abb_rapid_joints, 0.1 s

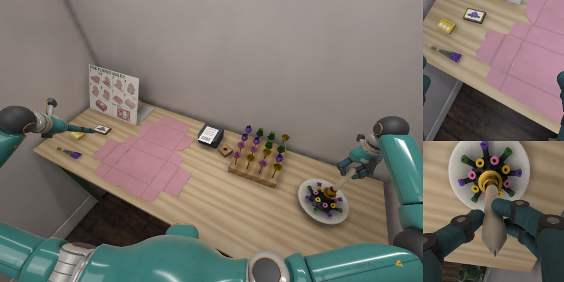R joints 90 104 -62 80 101 -102 94, 414 -575 272, 0 -5 -100, -7 -100 4, 10, tips 0 -17 145, 12 6 146, -12 14 146. L joints 30 104 22 111 -95 92 -62, 457 465 386, 60 23 -77, 8 -97 -23, 126, tips 0 75 145, 12 -74 147, -12 -74 147. Torso joints 454. Base. Camera 6 -117 898, 64 7 -76, 9 -100 -2
T_ROB_R: MoveAbsJ [89.7,104.3,-62.2,80.0,101.3,-102.5,94.1], vmax, fine, tool0;
T_ROB_R: g_MoveTo 10.1;
T_ROB_R: Set_thumb [0.0,-17.1,145.3];
T_ROB_R: Set_index [11.5,6.2,146.3];
T_ROB_R: Set_middle [-11.5,14.0,145.9];
T_ROB_L: MoveAbsJ [30.3,104.0,21.6,110.7,-95.3,92.3,-61.5], vmax, fine, tool0;
T_ROB_L: g_MoveTo 126.1;
T_ROB_L: Set_thumb [0.0,75.1,145.5];
T_ROB_L: Set_index [11.5,-74.1,146.5];
T_ROB_L: Set_middle [-11.5,-74.1,146.5];
Set_torso [453.5];
Set_base [0.0,0.0,0.0];

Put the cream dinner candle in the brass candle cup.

T_ROB_R: MoveAbsJ [89.5,104.3,-62.2,80.1,101.4,-102.3,94.1], vmax, fine, tool0;
T_ROB_R: g_MoveTo 0.0;
T_ROB_R: Set_thumb [0.0,-9.0,142.0];
T_ROB_R: Set_index [11.5,4.8,145.8];
T_ROB_R: Set_middle [-11.5,4.5,142.5];
T_ROB_L: MoveAbsJ [30.3,104.0,21.6,110.7,-95.3,92.2,-61.5], vmax, fine, tool0;
Set_base [0.1,0.1,0.0];
